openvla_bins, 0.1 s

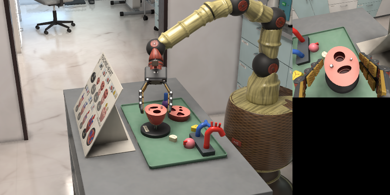R 38 45 1708, -1 92 -38, -100 -1 1, 96. Base. Camera 870, -1 -91 -42

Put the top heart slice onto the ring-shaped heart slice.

128 128 128 128 128 128 197 128 128 128
